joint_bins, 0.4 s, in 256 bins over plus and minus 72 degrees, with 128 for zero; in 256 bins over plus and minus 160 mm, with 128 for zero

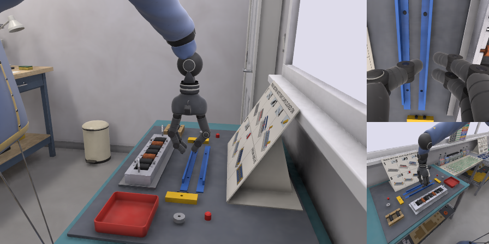R joints 118 21 -124 104 -61 19 3, 756 -69 84, 0 0 -100, -97 23 0, 15, tips 0 -20 176, 15 18 178, -15 18 178. Torso joints 582. Base. Camera 665 -941 442, 8 95 -30, 100 -8 1

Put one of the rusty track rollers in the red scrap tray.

131 128 128 128 127 131 128 25 128 128 128 128 128 128 128 128 128 127 128 128 128
